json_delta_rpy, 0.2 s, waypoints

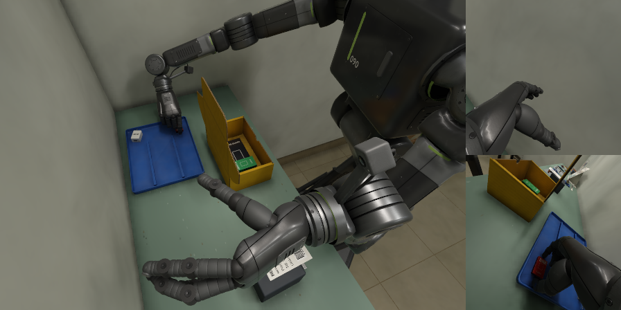R 533 -271 18, 0 0 -100, -15 99 0, 33, tips 16 14 124, 15 80 125, 6 44 74, -10 40 66, -21 39 60. L 490 308 408, 84 -54 -6, -54 -84 0, 96, tips 15 12 123, 21 -106 124, 4 -106 125, -13 -107 122, -28 -104 102. Base. Camera 457 438 676, -12 -62 -77, -98 19 0

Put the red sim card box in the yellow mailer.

{"right": {"position": {"x": -0.3, "y": -0.3, "z": -2.2}, "thumb": {"thumb_x": -0.2, "thumb_y": 0.1, "thumb_z": 0.0}, "index": {"index_x": 0.0, "index_y": 0.6, "index_z": 0.0}, "middle": {"middle_x": 0.0, "middle_y": 0.0, "middle_z": 0.1}, "ring": {"ring_x": 0.0, "ring_y": 0.0, "ring_z": 0.1}, "little": {"little_x": 0.2, "little_y": 0.0, "little_z": 0.1}}, "left": {"position": {"x": -0.1, "y": 0.1, "z": -0.1}}, "base": {"forward": 0.1, "left": 0.0, "turn_left": 0.0}}
